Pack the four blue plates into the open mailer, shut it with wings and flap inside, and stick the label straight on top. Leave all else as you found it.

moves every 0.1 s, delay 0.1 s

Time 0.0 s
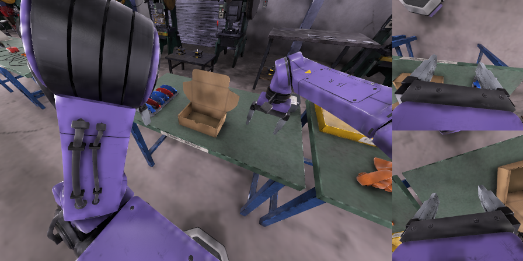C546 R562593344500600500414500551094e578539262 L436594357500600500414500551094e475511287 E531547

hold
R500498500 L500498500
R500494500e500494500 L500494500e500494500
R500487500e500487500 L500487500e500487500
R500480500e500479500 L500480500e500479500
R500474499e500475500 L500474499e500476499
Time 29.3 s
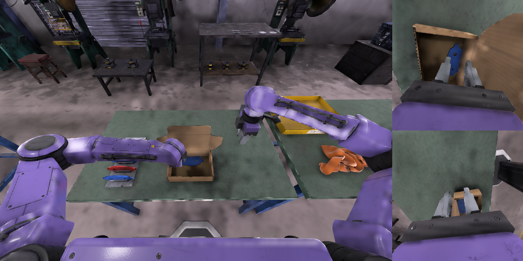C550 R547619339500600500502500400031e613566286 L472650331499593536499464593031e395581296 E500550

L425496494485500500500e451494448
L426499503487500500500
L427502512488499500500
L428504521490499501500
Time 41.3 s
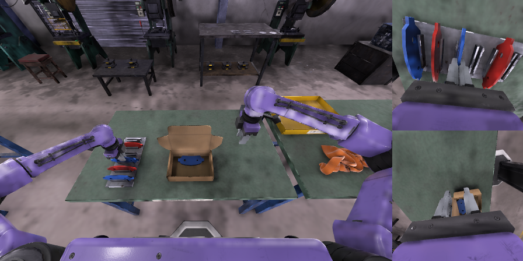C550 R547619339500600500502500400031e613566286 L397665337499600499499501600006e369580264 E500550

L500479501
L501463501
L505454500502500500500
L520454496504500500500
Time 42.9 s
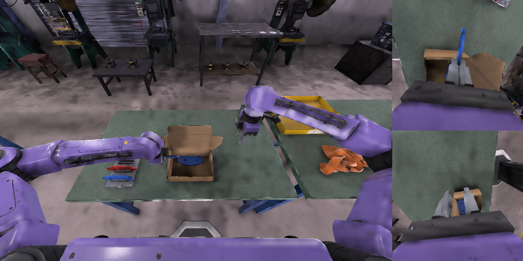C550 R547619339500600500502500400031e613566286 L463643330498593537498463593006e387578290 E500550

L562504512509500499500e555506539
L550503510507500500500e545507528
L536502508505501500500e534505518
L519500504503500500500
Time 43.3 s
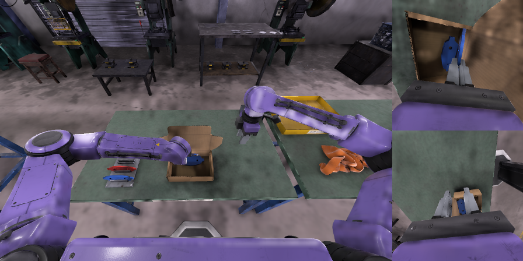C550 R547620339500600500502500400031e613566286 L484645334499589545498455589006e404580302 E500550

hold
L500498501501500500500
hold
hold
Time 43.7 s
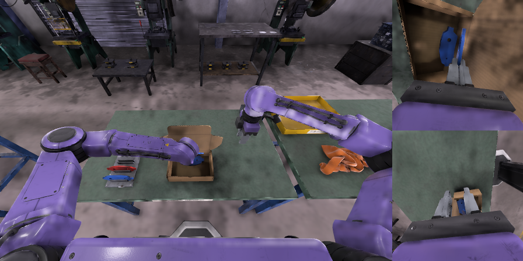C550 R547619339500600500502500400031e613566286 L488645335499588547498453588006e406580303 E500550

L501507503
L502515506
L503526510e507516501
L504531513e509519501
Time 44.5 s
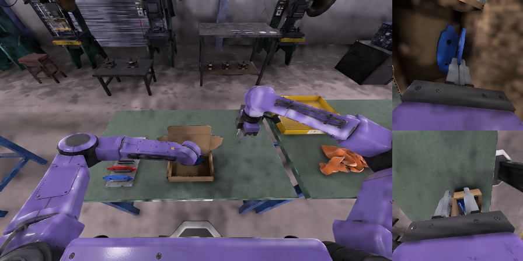C550 R547619339500600500502500400031e613566286 L489659341499588547499453588006e410588303 E500550

L500508501
L500503500500500500513
L500501496
L500502493500500500512
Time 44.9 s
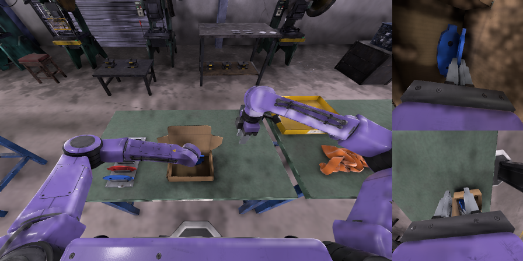C550 R547619339500600500502500400031e613566286 L489663342499588547499453588019e411590303 E500550

L500502491
L500502490500500500508
L500502490
L500501491500500500507
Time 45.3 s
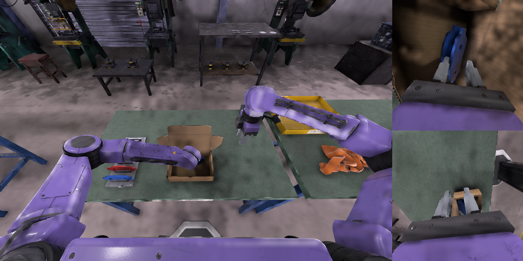C550 R547619339500600500502500400031e613566286 L489664339499588547499453588039e411590303 E500550

L500501491
L500501493
L500501495
hold
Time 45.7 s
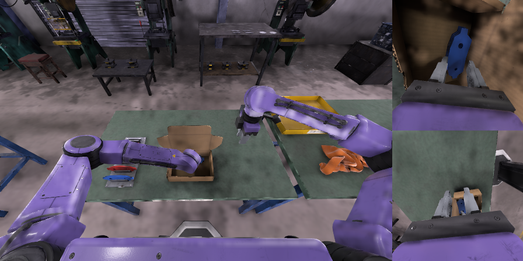C550 R547619339500600500502500400031e613566286 L490665335499588547499453588046e411590303 E500550

hold
hold
hold
L500491500500500500497e496499499
L499481499500500500492
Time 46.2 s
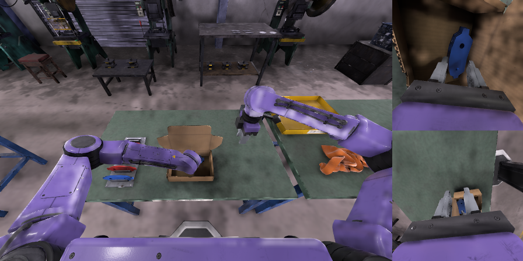C550 R547619339500600500502500400031e613566286 L490665335498588547499453588045e411590303 E500550

L498467499
L493459498499500500496e487478499
L476462494495500500500e470479490
L455473490490500500500e455481479
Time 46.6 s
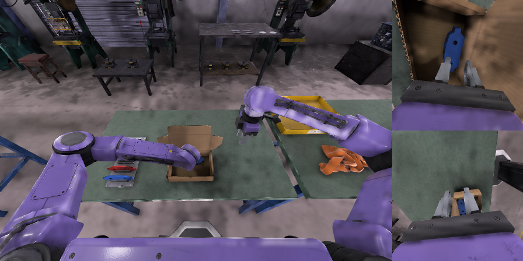C550 R547619339500600500502500400031e613566286 L486651334499589546499454589034e405583302 E500550

L438486487487500500500e443486467
L431495485485500500497e440490458
L428499483485500500500e444495451
L428501483486499500500
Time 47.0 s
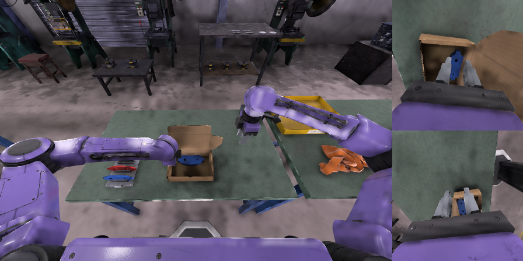C550 R548619339500600500502500400031e613566286 L464647329500595530499470595031e385580288 E500550

L429502482487499500500
L429504482488500500500
L428505482489500501500
L428506482491500501500
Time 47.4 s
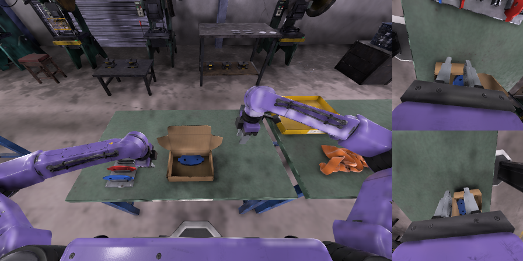C550 R547619339500600500502500400031e613566286 L441648323500598517499483598031e373578272 E500550

L428507482491499501500
L429507481492500500500
L432507482492500500500
L437506483493500500500
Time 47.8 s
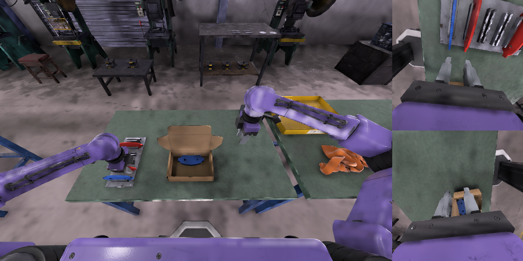C550 R547619339500600500502500400031e613566286 L415650317500600507499493600031e365577251 E500550

L450505487494499501500
L465504491496499501500
L482502495
hold
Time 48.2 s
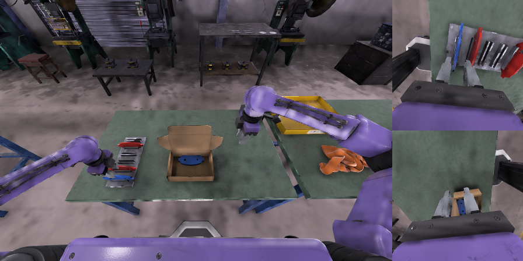C550 R548619339500600500502500400031e613566286 L399652312500600501498499600031e364577239 E500550

hold
hold
hold
L499507500500500500497
L499515500500500500495
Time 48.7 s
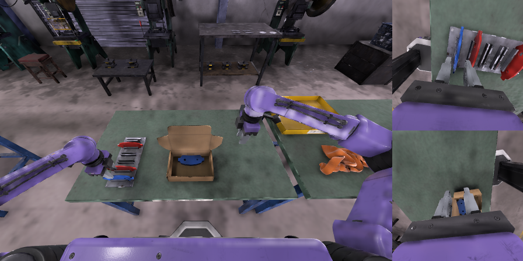C550 R547619339500600500502500400031e613566286 L398652312500600501498499600031e364577238 E500550

L499523499
L500525499
L500525499
L500521500
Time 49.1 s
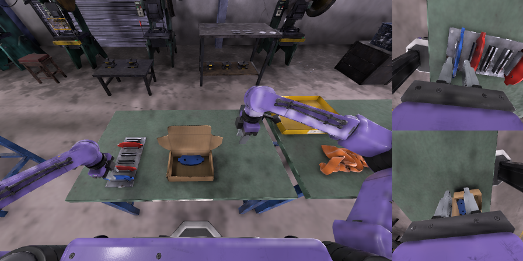C550 R547619339500600500502500400031e613566286 L397660312500600500498500600026e364577240 E500550

L500513500
L500505500500500500474
hold
hold
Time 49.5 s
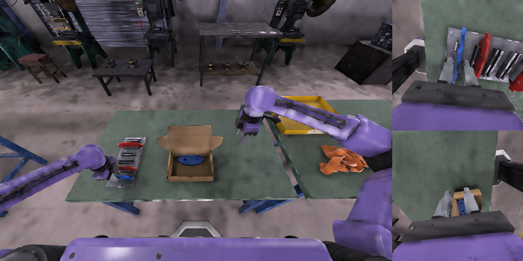C550 R547619339500600500502500400031e613566286 L397665312500600500498500600005e364578241 E500550

hold
L500498500
L500490500
L500479500
L501464500
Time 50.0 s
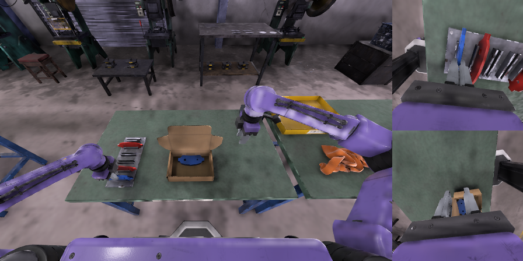C550 R548619339500600500502500400031e613566286 L397663311500600500498500600006e364577241 E500550

L506455501501500500500
L520454505503500500500
L537461511506500500500
L555474517509501500500
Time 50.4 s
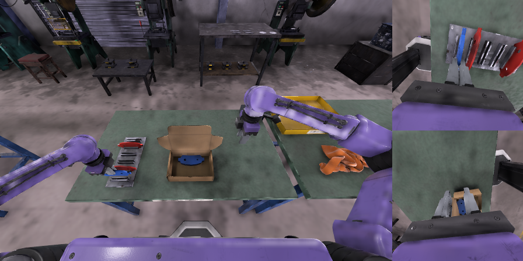C550 R548619339500600500502500400031e613566286 L403647313500600504498496600006e364576239 E500550

L567485520511501500500
Re501500500 L572492521513501500500e508501550
L573494521513500500500
L574496519513500499500
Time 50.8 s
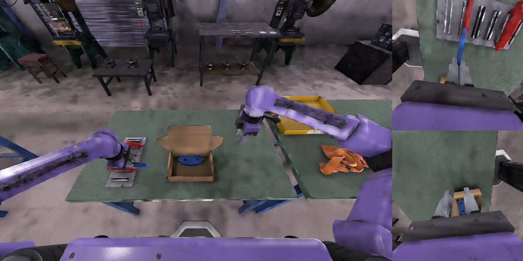C550 R547619339500600500502500400031e613566286 L428643321498598518498482598006e366576256 E500550

L573497519512500499500
L572499517511500499500
L571500517511500499500e541506562
L570502516511501500500e546509558
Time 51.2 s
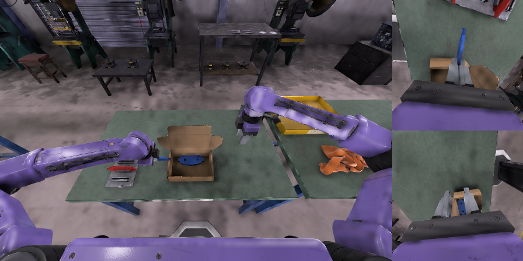C550 R547619339500600500502500400031e613566286 L454643328499595532498468595006e377577279 E500550

L569504515510501500500
L567504513509501499500
L563504512509500499500e554506539
L551503510507500499500e546507528
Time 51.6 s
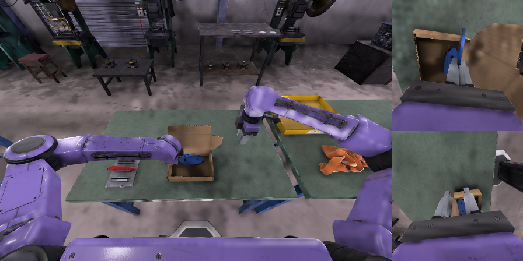C550 R547619339500600500502500400031e613566286 L478645333499590543498457590006e397580298 E500550

L537502507506500500500
L519500504
L507499501
hold
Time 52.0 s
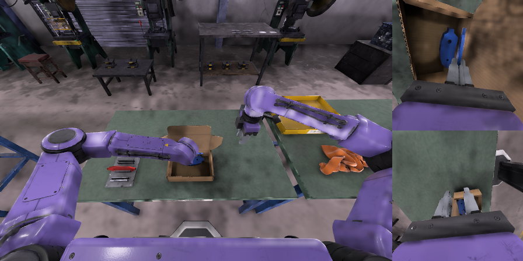C550 R547619339500600500502500400031e613566286 L487645335498588547498453588006e406581303 E500550

hold
hold
L501505503
L503513506
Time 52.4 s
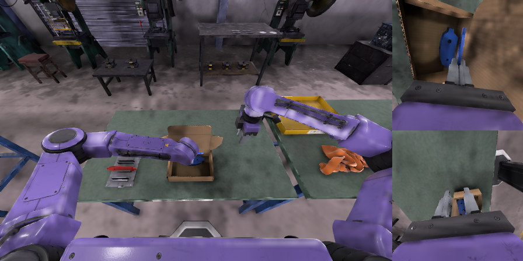C550 R547619339500600500502500400031e613566286 L487645335499588547498453588006e406581303 E500550

L504523510
L505529513e509519501
L504530512
L503526509
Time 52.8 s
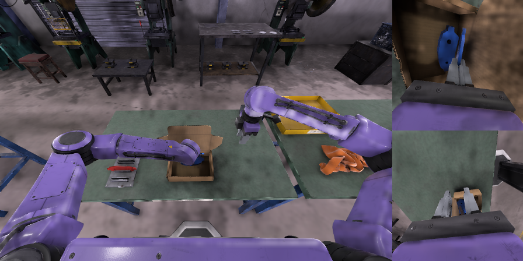C550 R547619339500600500502500400031e613566286 L489655340498588547498453588006e409587303 E500550

L502520505
L501514503
L500508501
L499503500500500500513
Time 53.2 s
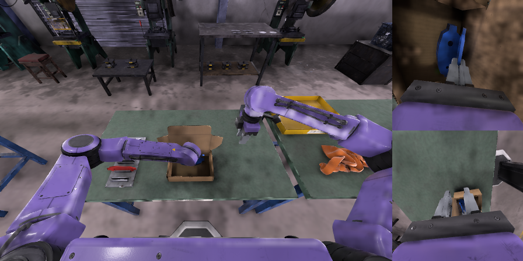C550 R547619339500600500502500400031e613566286 L489662342499588547498453588006e411589303 E500550

L500501496
L500502493500500500514
L500502491
L500502490500500500508e498505498
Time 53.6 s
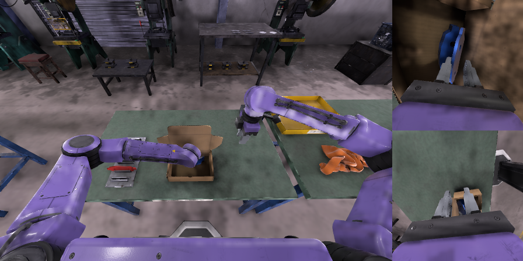C550 R547619339500600500502500400031e613566286 L489662340499588547498453588031e410590303 E500550

L500501490
L500501491500500500507
L500501491
L500502492
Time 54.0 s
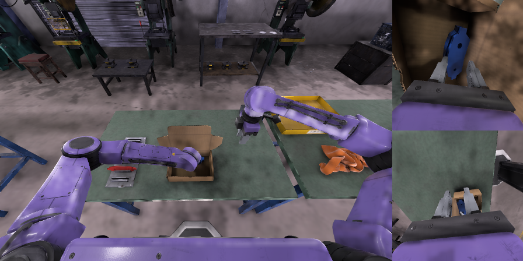C550 R547619339500600500502500400031e613566286 L490663337499588547498453588046e410591303 E500550

L500501495
hold
hold
hold
L500491499500500500497
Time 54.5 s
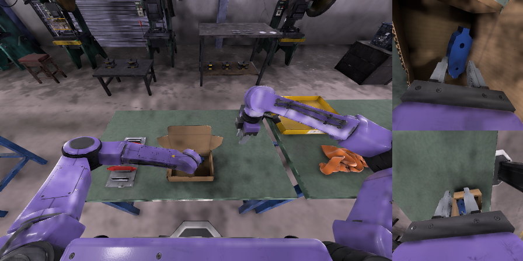C550 R547619339500600500502500400031e613566286 L490663335499588547498453588046e410591303 E500550

L500481499500500500491
L498466499e493483501
L494456499499500500497e488479499
L479454495495500500500e474475492
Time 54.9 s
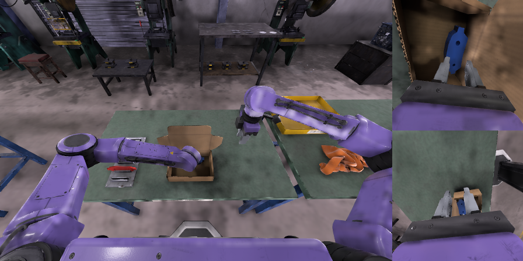C550 R547619339500600500502500400031e613566286 L489653335499588547498453588034e408586303 E500550

L461458491491500500500e459474482
L445465488488500500500e448476471
L437469486487500500497e445481462
L434471487486500500500e448483457
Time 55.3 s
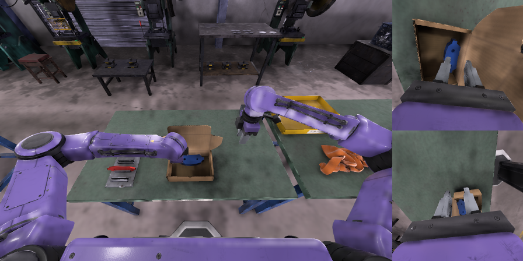C550 R547619339500600500502500400031e613566286 L472639331500593536499464593031e391577293 E500550

Re500500500 L434472490485500501500e453485454
L436471497484500501500e463487457
L439470505483499501500e473489465
L443470514484499500500
